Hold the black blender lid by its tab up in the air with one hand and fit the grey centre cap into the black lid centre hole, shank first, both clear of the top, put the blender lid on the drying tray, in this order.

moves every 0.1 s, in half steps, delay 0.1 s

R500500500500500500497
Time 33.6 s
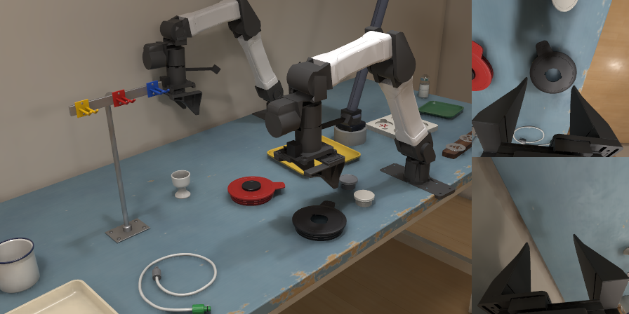C525 R459646636500600499558499418075 L545648515499600500559501419075

R515502487496496501500 L511500489499494501500
R541506467492488503500 L528498471497484503500
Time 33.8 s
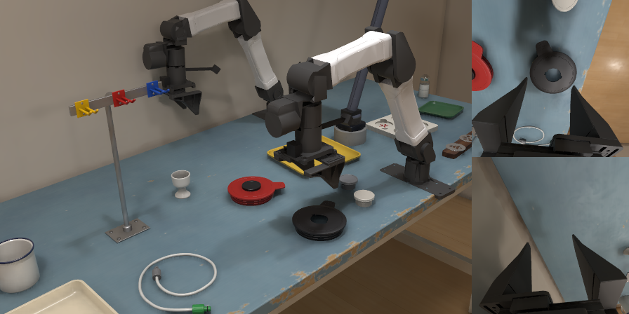C525 R459646636500600499558499419072 L545648515499600500559501419075

R574510444486476506500 L552498453497472503500
R601514423479468507500 L573496434496464504500
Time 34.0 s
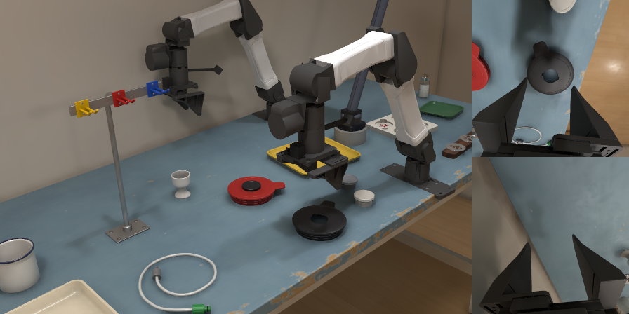C525 R462647634500600499561499421072 L548648513499600500562501421075

R618516408476462507500 L588498424497458503500
R625518401475460509500 L598498420497458503500
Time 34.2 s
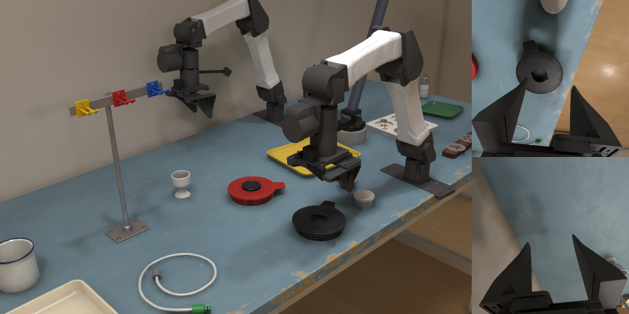C525 R471648630499600496568497427072 L554648508499600500569501427075

R628518395473458507500 L602498421499458501500
R628518395473458507500 L602500427500458500500
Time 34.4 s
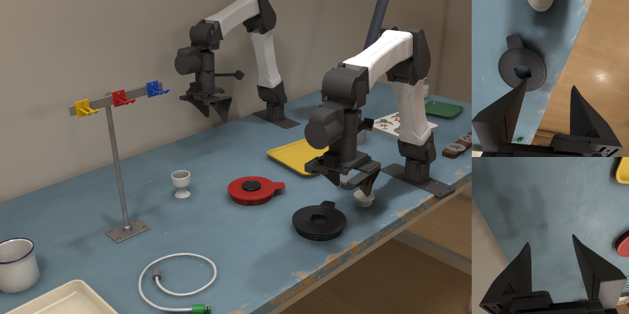C525 R481649623499600491577495436072 L562648502499600499577500436075

R626518397475460509500 L603500430503460500500
R625518398475460512500 L604498428503460500500
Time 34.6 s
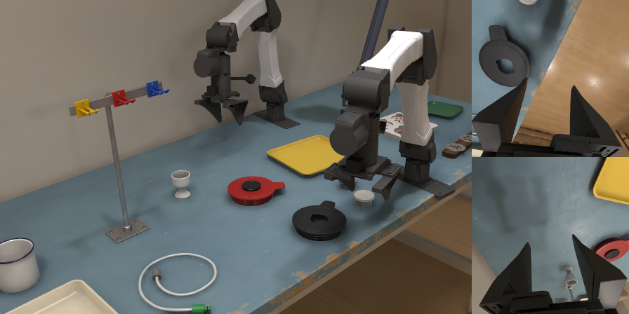C525 R491651616499599486584493446072 L570648496499600499584500446075

R623518397475460512500 L593498434503462500500
R623516394473460510500 L576500448503466500500
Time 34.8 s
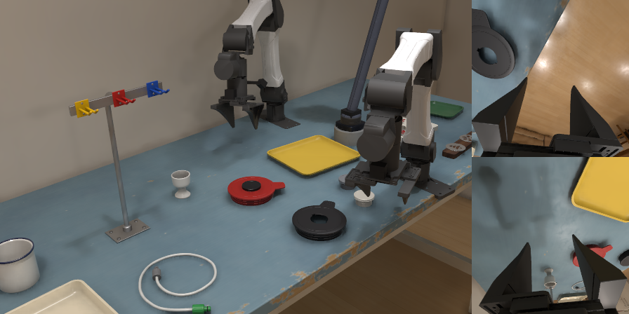C525 R502652610499598481590492457072 L578648490499600499590500456075

R623516394475460509500 L551500468503476500500
R626518394475460509500
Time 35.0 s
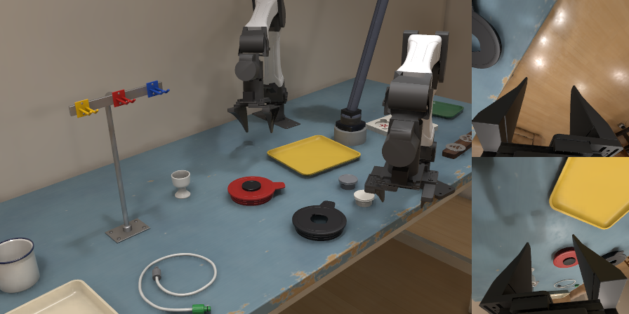C525 R512653603500597476595492469072 L584648485499600498593500464075

R628518395475458509500
R628518395475456509500
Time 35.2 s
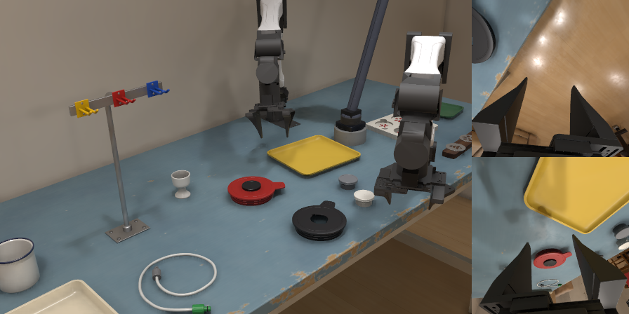C525 R525655594502596471598492484072 L586648484499600498594500467075

R629518397475456509500
R629518397475454509500
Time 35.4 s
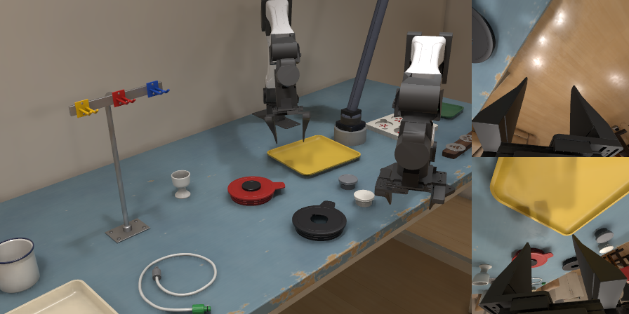C525 R535657587505594466600493495072 L586648484499600499595500467075

R630516398475454509500
R630516401475454509500
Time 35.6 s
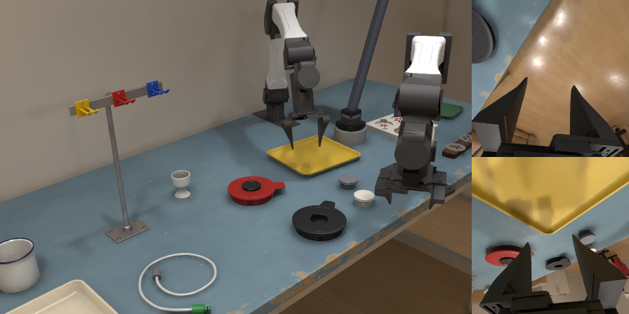C525 R543658582507593463600494504072 L586648484499600499595500467075

R619514410477458509500
R597512424480464509500
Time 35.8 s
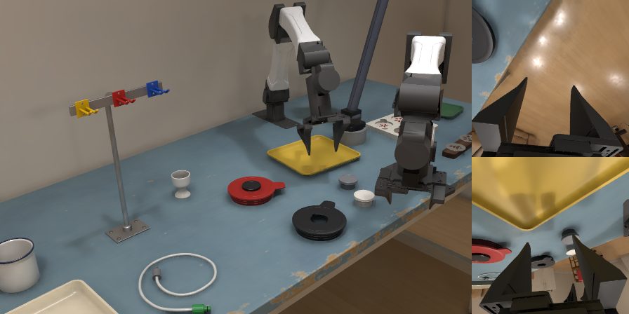C525 R553659576510591459599496516072 L586648484499600499595500467075

R564508446486474506500
R532504467
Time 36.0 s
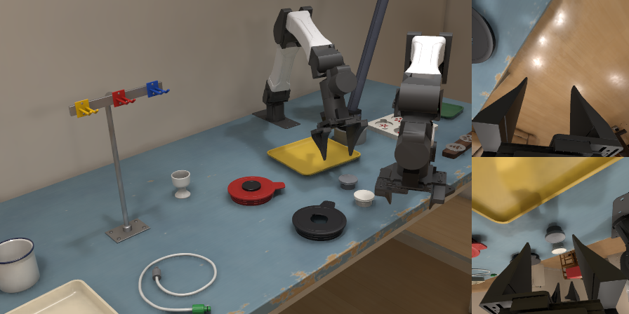C525 R562660569513589456596499527072 L586648484499600499595500467075

R510502482
hold
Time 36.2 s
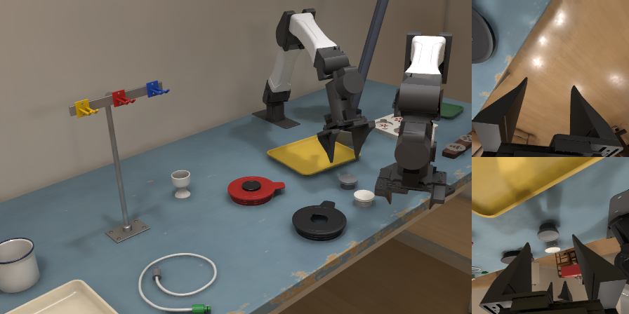C525 R564661568514588455596500529072 L586648484499600499595500467075

R499502493497498503500
hold
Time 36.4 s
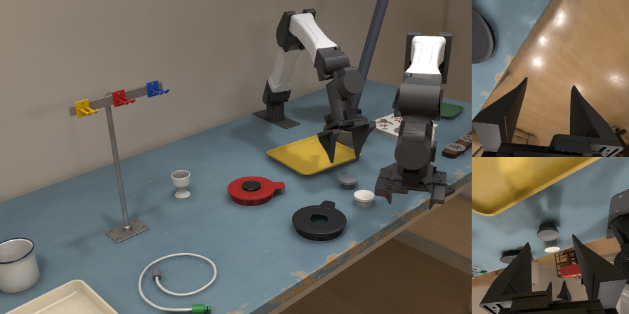C525 R564661568514588455595500530072 L586648484499600499595500467075

hold
R500500492496494499500
R503500489491484494500
R505500483487472490500
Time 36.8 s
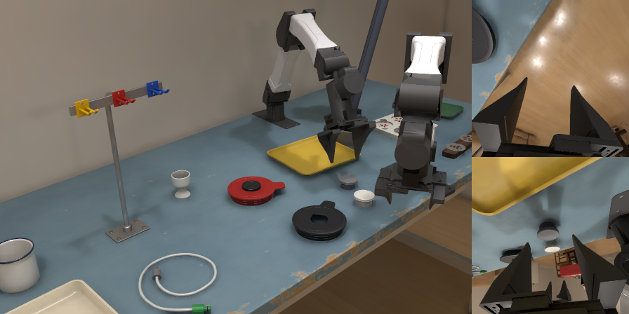C525 R564661567514588455595500530072 L586648484499600499595500467075

R510498476483460486500
R515498464479452482500
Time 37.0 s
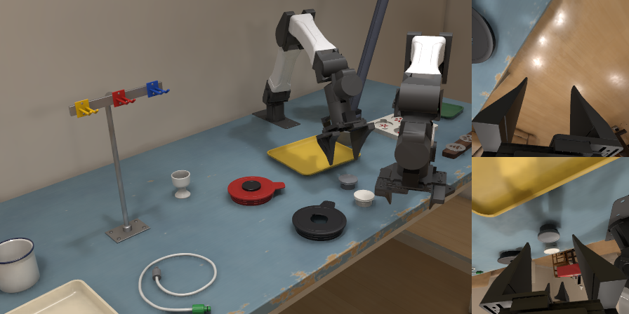C525 R563662568517588455594499535072 L586648484499600499595500467075

R518502459476448482500
R519504457474444480500
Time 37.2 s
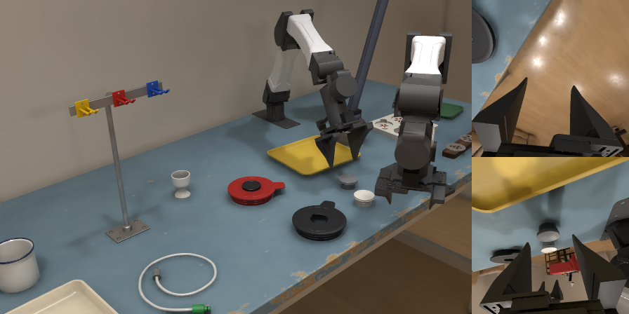C525 R563663565527585454589497546072 L586648484499600499595500467075

R521504459474444480500
R521504459472442480500
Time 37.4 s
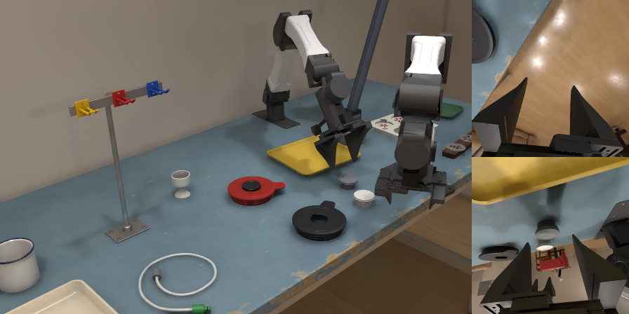C525 R563663563533582453585496553072 L586648484499600499595500467075

R522504457472442480500
R521510464474450483500
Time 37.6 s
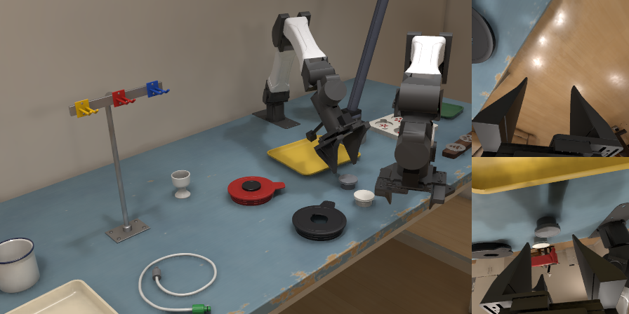C525 R564664561541579454578496563072 L586648484499600499595500467075

R518520476481462487500
R515522487
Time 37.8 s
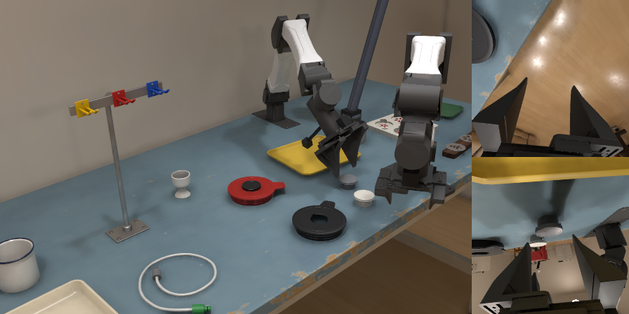C525 R564665559549575455570496571072 L586648484499600499595500467075

hold
hold
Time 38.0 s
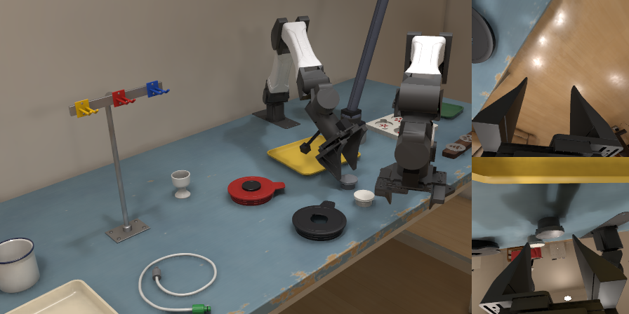C525 R565667558553573456566497575072 L586648484499600499595500467075

hold
hold
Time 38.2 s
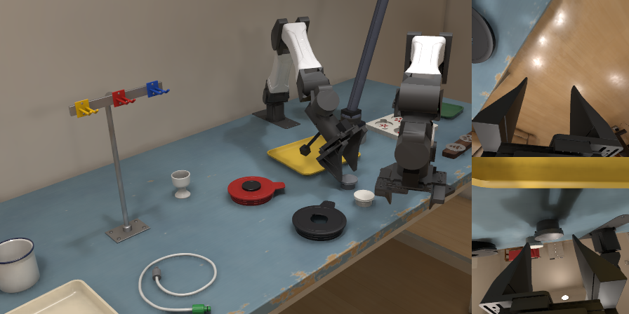C525 R565667558554572456565497576072 L586648484499600499595500467075

hold
R504504496499496499500
R507508493499494496500
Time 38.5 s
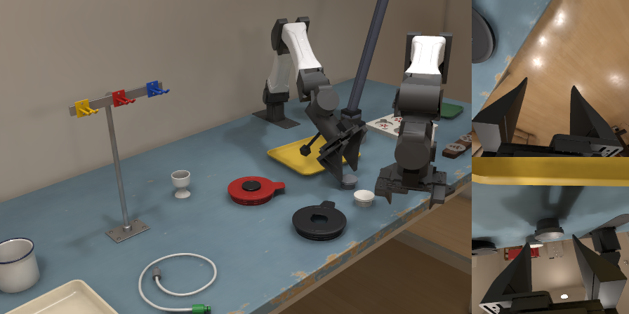C525 R566667558554572456565498576072 L586648484499600499595500467075

R510512490
R511510489
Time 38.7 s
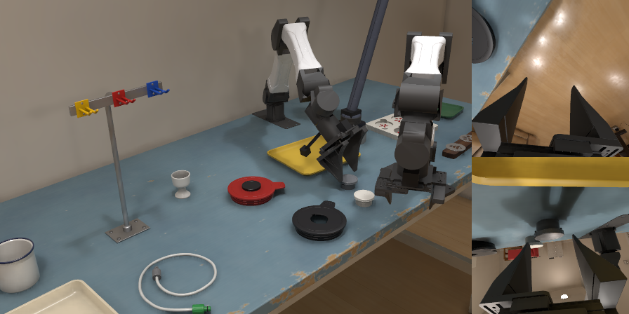C525 R566668558554572456565497576072 L586648484499600499595500467075

hold
hold
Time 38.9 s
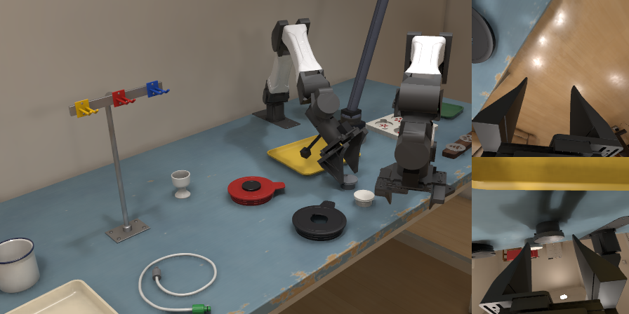C525 R566669557555572457564496577072 L586648484499600499595500467075

hold
hold
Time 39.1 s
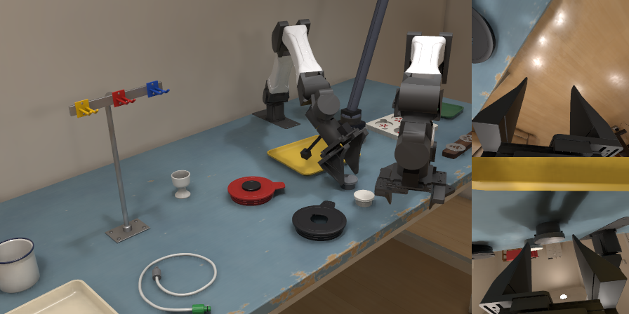C525 R566669557555572457564497577072 L586648484499600499595500467075

R504498496496496499460
R504498496496496499460
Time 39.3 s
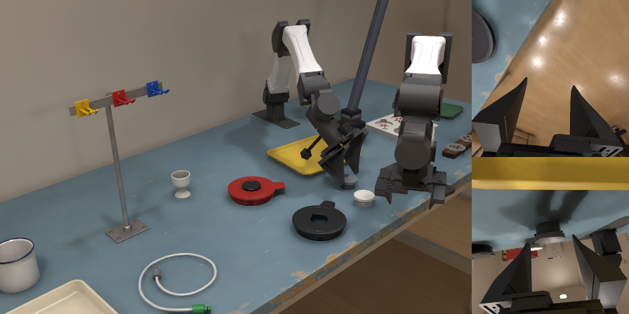C525 R567669557555571457564497577072 L586648484499600499595500467075

R504498496497496497460
R504498496497498497490
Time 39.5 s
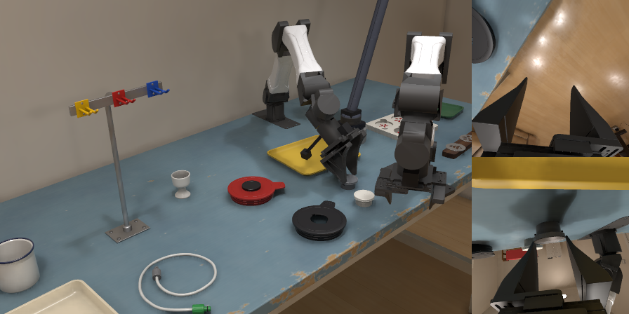C525 R567669557556571457563497577049 L586648484499600499595500467075

R504500496497498497490
R504500496499498499490
R503500497
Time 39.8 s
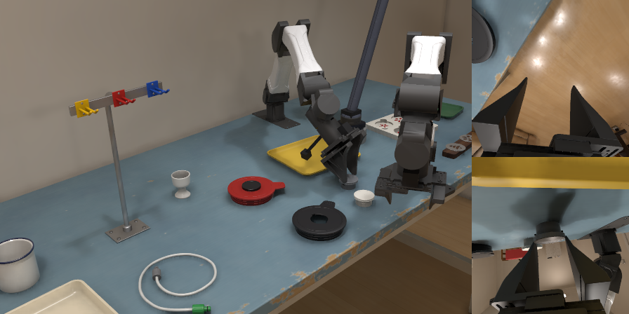C525 R567669556556571457563497577049 L586648484499600499595500467075

hold
R503500497499498499500
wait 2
R501468501 L480506517487500504493
R497438506500498500500 L461510534472500509500
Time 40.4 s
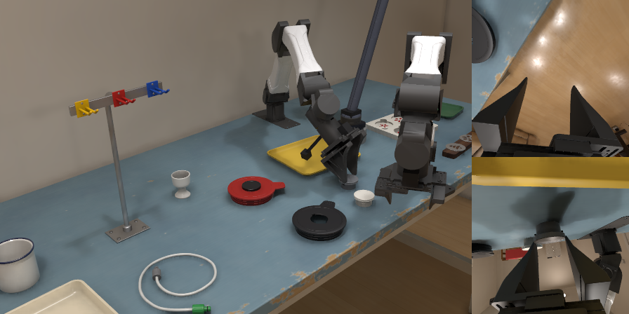C525 R567669556556571457563497577049 L586648484499600499595500467075

R483406520 L436516557453502516500
R462392539501496499500 L416520566438502523500
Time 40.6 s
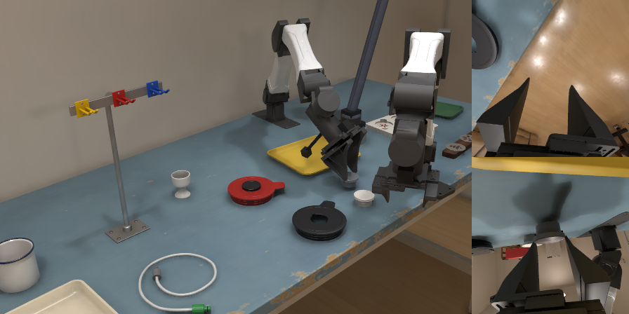C525 R567665556556570456563498577049 L584649489498600496594500466068

R434402564506494497500 L400524568428500528500
R413420580507492496500 L390526563423500533500
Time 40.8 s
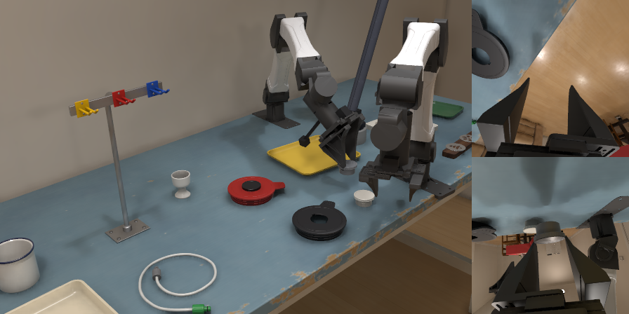C525 R564656557556569454564499577049 L579650498494599485593500462068

R403434593 L383522559420496536500
R403442599507490496500 L382516555421494538500
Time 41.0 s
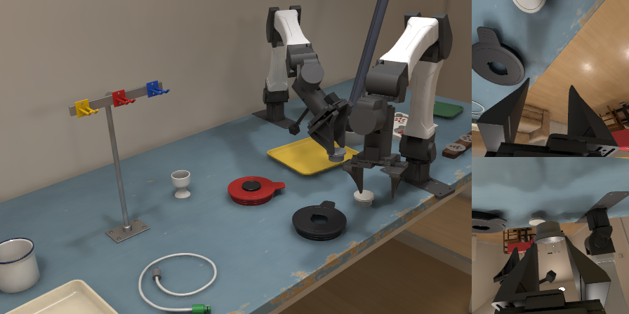C525 R556649561556569454564499577049 L572653507487595471591500458068

R405440597 L382510555421492540500
R409440596506488494500 L385506555424490540500
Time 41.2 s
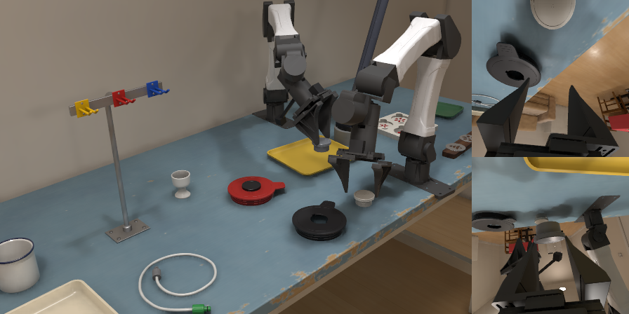C525 R546643569557569455564498577049 L562657517477586454589499454068

R426446584 L403502545434486539500
R446460573506488494500 L421496529444484535500
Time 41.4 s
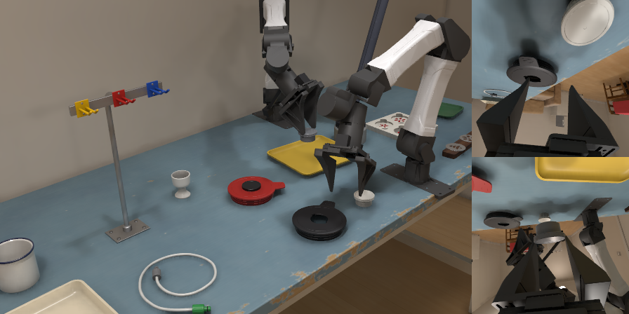C525 R540639573557569455563498577049 L557659522472579445587498452068

R471474555 L446488506459482530500
hold
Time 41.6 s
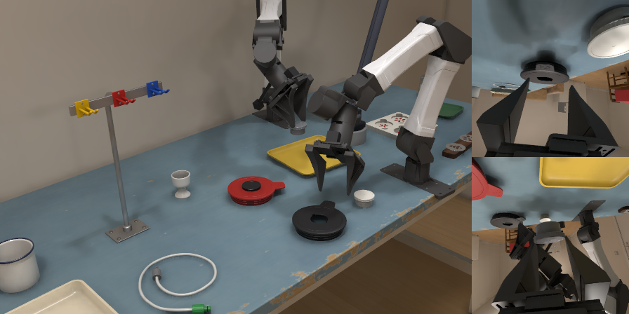C525 R534636578558569457562497578049 L551660527467568435588498453068

hold
L490486485490490510500
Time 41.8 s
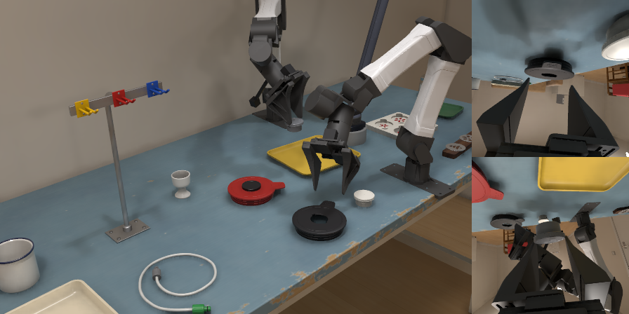C525 R534636580559569458561496579049 L549659526466564431589499455068

hold
hold
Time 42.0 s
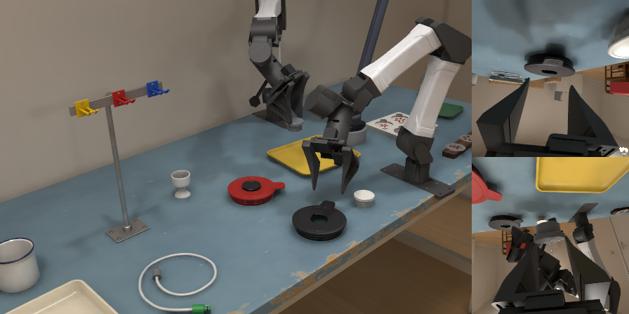C525 R534636581559569459560495579049 L549659525466562429590500457068

L493520493500496508500
L490546493503496511500
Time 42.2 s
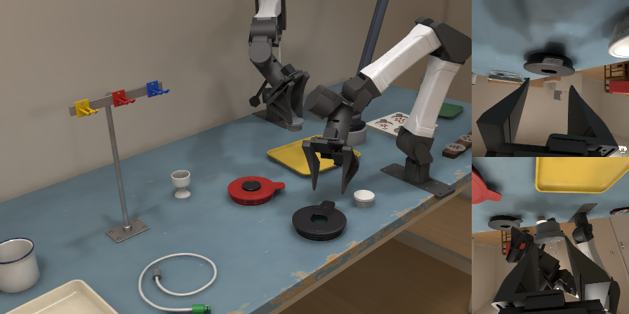C525 R534636581560569459560495580049 L549658525466562429590500457068

L486566492504496516500
L479566490503496520500
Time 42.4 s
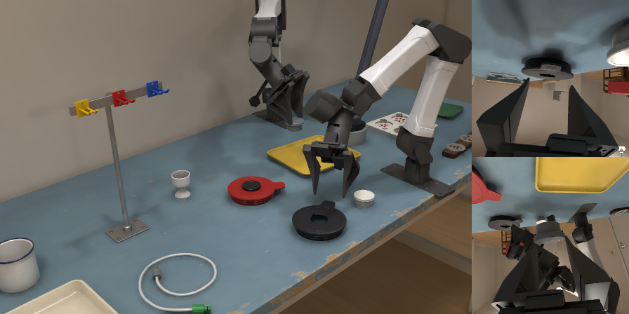C525 R534636581560569459560495580049 L550663524468562429591500459068

L472542492
hold
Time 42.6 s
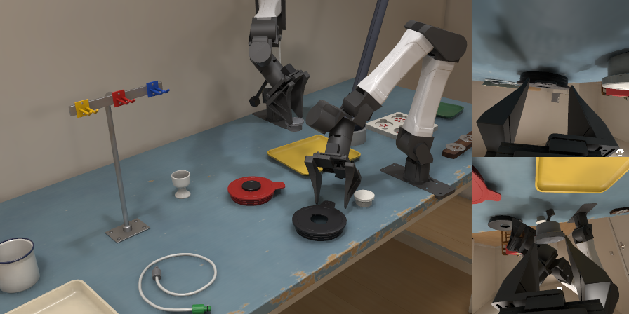C525 R534636581560569459560495580049 L551669524468563429591501460068

hold
L479492496500500514500
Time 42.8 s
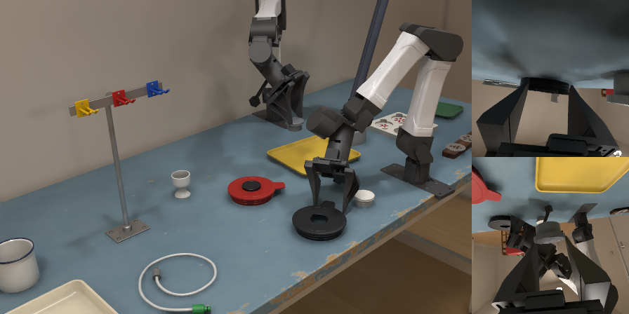C525 R534636581560569459560495580049 L549671524465561429591505460068

hold
hold
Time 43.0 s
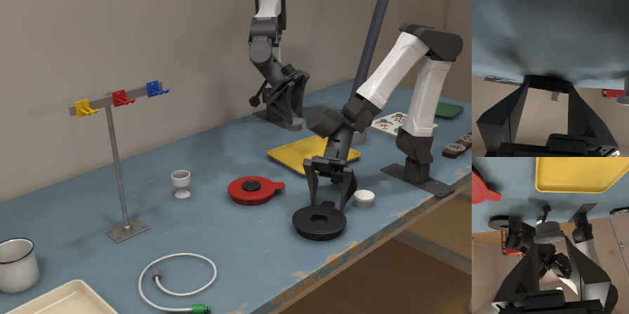C525 R534636581560569459560495580049 L548670523464560429591506460068

L493500501501500504460
L493500501501500504460
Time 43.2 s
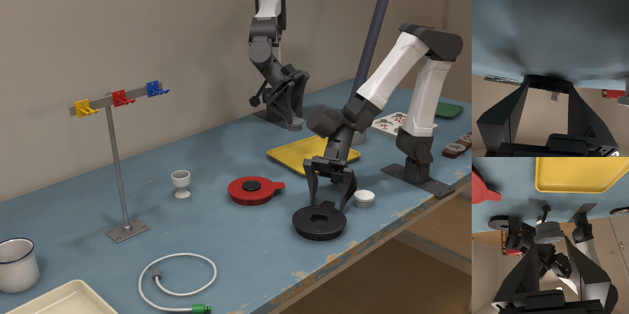C525 R534636581560569459560495580049 L548670523464560429591507460066

L493500501501500504460
L494500500501500504464
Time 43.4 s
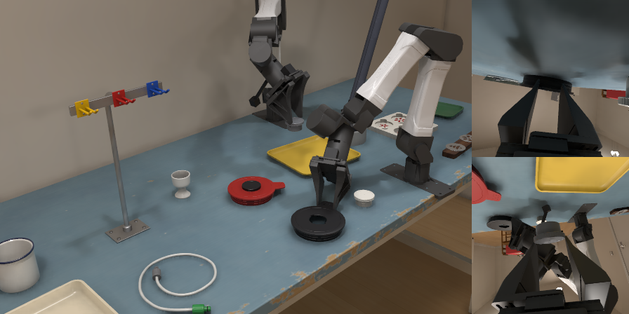C525 R534636581560569459560495580049 L548670523464560429591507460036

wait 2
R503496500 L497470500500500503500
R501498499500500500500 L500440506500502500500
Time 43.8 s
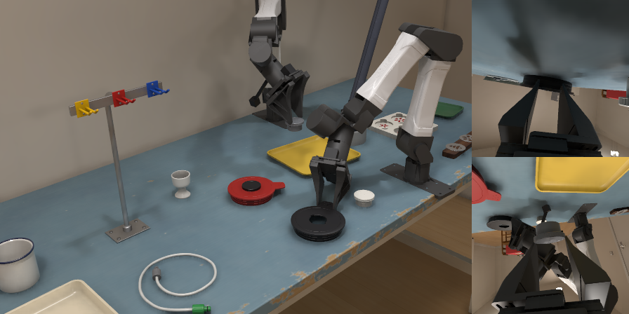C525 R534636581560569459560495580049 L548670523464560429591507460036

L503416528500514500500
L512416559503530494500
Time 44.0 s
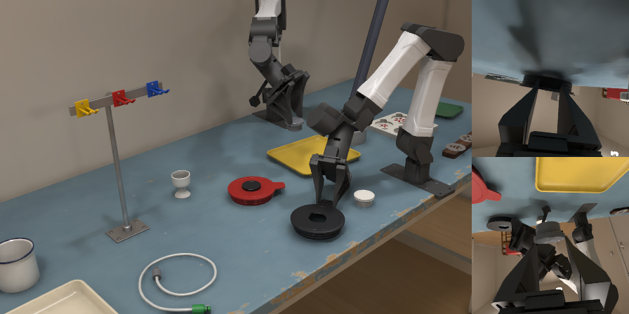C525 R534636581560569459560495580049 L546664523461558429591510459036

R500500500 L525450597503548486500
L532482627504564482500
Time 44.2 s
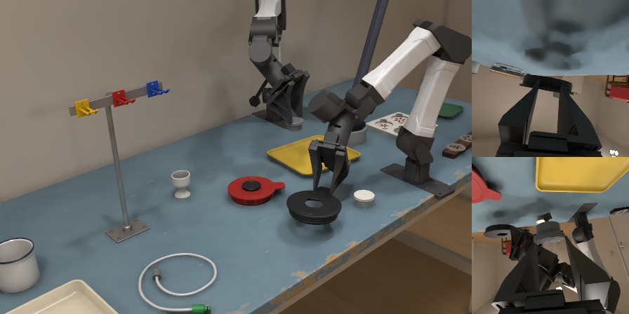C525 R534636581560569459560495580049 L545658525457557430589512456036

L534504645503572480500
L534512651501576482500
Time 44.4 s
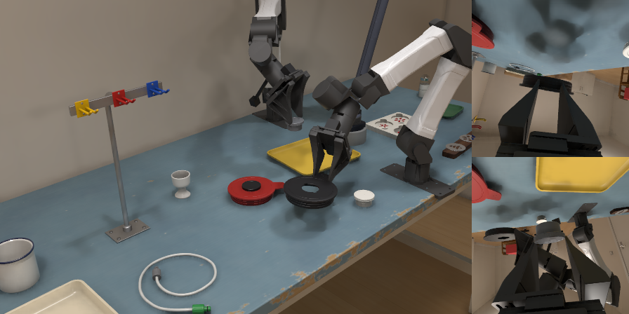C525 R534636581560569459560495580049 L546653536446557439580511441036

L531508651500578486500
L530504647500576489500
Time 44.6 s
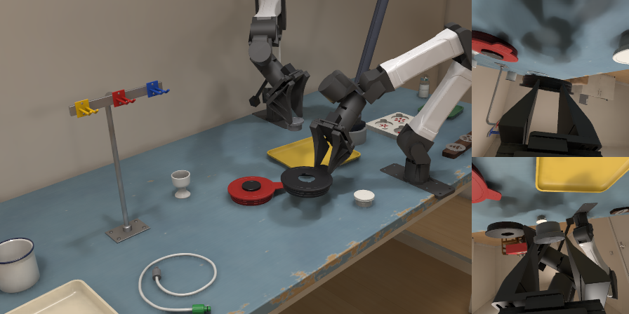C525 R534636581560569459560495580049 L548654545439559447570510430036

L527500647498576490500
R501498507499498499500 L524496647499576493500
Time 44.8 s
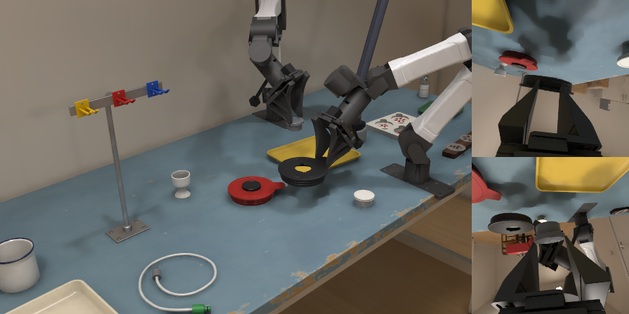C525 R534636581560569459560495580049 L549653557430560460555509417036

R500486542497488489500 L519494647500574494500
R505474575496478479500 L514490646500572497500
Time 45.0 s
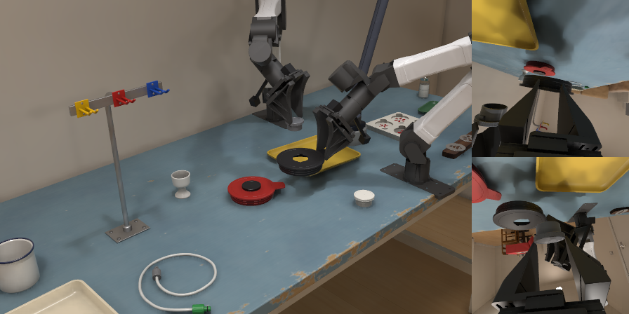C525 R534636581560569459560495580049 L551653571424561478533509406036

R528478577493474476500 L510490627501562499500
R554494562494476477500 L507490602501550501500
